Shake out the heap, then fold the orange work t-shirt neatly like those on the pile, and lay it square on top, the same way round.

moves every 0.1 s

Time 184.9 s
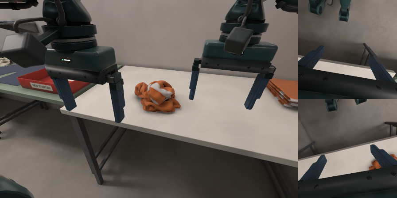C532 R539546316500600500406500533110e593504265 L471546306500600501406500533110e398499289 E519532

hold
E491501
E467502
E433504
E400505
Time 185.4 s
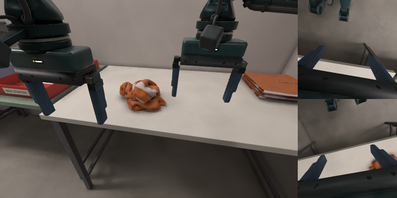C532 R529546320500600500403500523110e589504275 L462546303500600501403500522110e392499277 E513532

E377507
E368507
E375507
E397506
E431504
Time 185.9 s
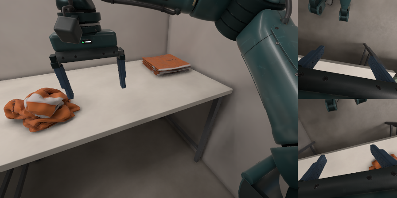C535 R464545319500600500410500456110e538503322 L423545263500600501411500455110e385498199 E473534

hold
hold
hold
hold
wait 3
R500498500 L500498500
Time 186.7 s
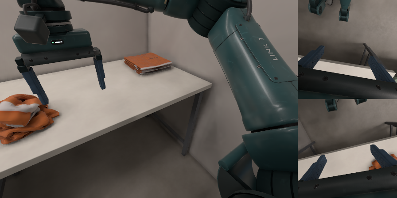C535 R457545315500600500415500448110e530503325 L421545257500600501415500448110e388498189 E468534

R500494500e500494500 L500494500e500494500
R500488500e500488500 L500488500e500487500
R500483500e500482500 L500483500e500482500
R500479500e500480500 L500479500e500480500
R500474500e500477499 L500474500e501478500
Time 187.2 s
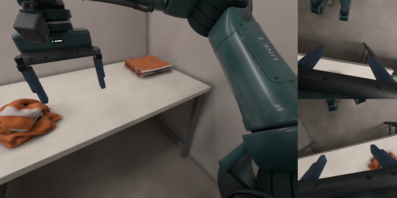C535 R457544316500600500414500448110e530503325 L421544257500600501415500448110e388498189 E468534

R500475500e500478499 L500475500e501478500
R500478500e500479500 L500478500e501479500
R500480500e500480500 L500479500e500479500
R500479500e500479500 L500479500e500479500
R500480499e500479500 L500480500e500479500
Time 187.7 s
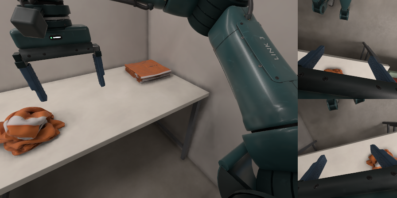C535 R457543316500600500414500448110e530503325 L421543257500600501415500448110e388497189 E468534

R500480500e500479500 L500480500e500479500
R500479500e500479500 L500479500e500479500
R500479500e500479500 L500479500e500479500
R500479500e500480500 L500480500e500480500
R500481500e500480500 L500481500e500480500
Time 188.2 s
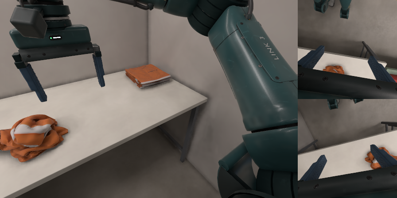C535 R457543316500600500414500448110e530502325 L421543257500600501415500448110e388497189 E468534

R500481500e500480500 L500480500e500480500
R500481500e500480500 L500480500e500480500
R500479500e500480500 L500480500e500480500
R500479500e500480500 L500480500e500480500
R500481500e500481501 L500481500e499481500
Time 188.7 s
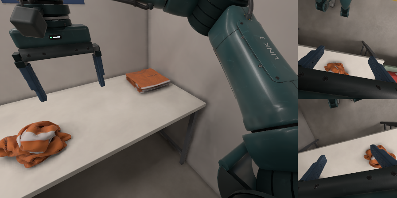C535 R457543315500600500415500448110e530501325 L421543257500600501415500448110e388496189 E468534

R500481500e500480501 L500480500e499480500
R500481500e500479501 L500481500e499479500
R500485500e501480501 L500485500e499480500
R500491500e501487501 L500491500e499487500
hold
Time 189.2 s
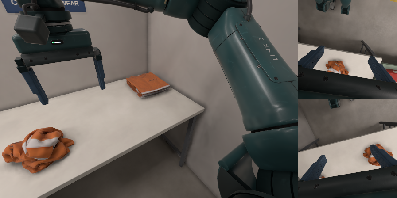C535 R457545315500600500415500448110e530503326 L421545257499600501415500448110e388498189 E468534

hold
hold
hold
hold
B501501500
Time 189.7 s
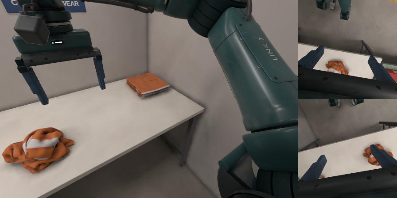C535 R457545315500600500415500448110e530503325 L421545257500600501415500448110e388498189 E468534

B508504500
B520510500
B533518500
B543524501
B550527501
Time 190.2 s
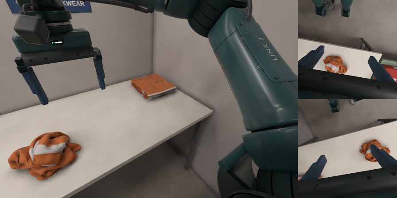C535 R457545315500600500415500448110e533503324 L421545257499600501415500448110e390498188 E468534

B553529501
B552529500
B548526501
B540522501
B530516500
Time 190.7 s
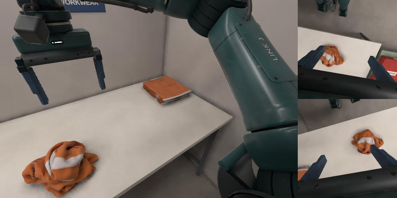C535 R457545315500600500414500448110e532503324 L421545257500600501415500448110e390498188 E468534

B517509500
hold
hold
hold
hold
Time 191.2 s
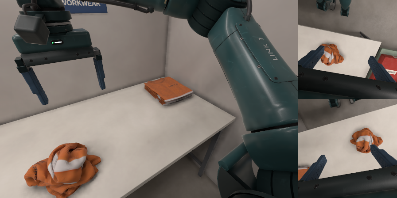C535 R457545315500600500415500448110e530503326 L421545257500600501415500448110e387498189 E468534

hold
hold
hold
E502501
E516508
E544522
